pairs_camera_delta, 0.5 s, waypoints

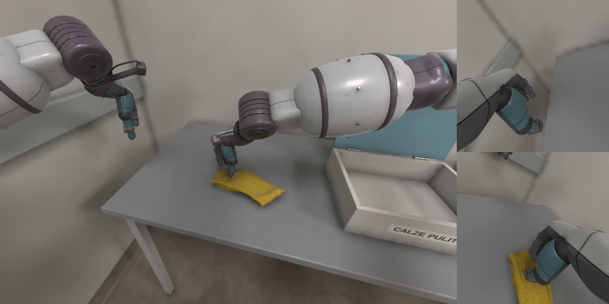R -6 48 596, -1 82 57, -42 -52 74, 43, tips 21 26 153, 30 89 154, 6 89 155. L -305 -79 560, -1 82 57, 35 54 -76, 60, tips 21 -17 154, 30 -98 155, 6 -98 154. Base. Head -10 35. Camera 1249, 0 -82 -57

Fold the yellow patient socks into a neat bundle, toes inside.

R: position x=-18 y=+1 z=+4 rotation rx=+0.1 ry=+8.0 rz=+5.2 grip=-1 thumb thumb_x=+0 thumb_y=+1 thumb_z=+0 index index_x=+0 index_y=+1 index_z=+0 middle middle_x=+0 middle_y=+1 middle_z=+0 | L: position x=+0 y=+0 z=+0 rotation rx=+0.1 ry=+0.0 rz=+0.0 grip=-1 thumb thumb_x=+0 thumb_y=+0 thumb_z=+0 index index_x=+0 index_y=+0 index_z=+0 middle middle_x=+0 middle_y=+0 middle_z=+0 | base forward=+0 left=+0 turn_left=+0.0 | head pan=-0.1 tilt=+0.0
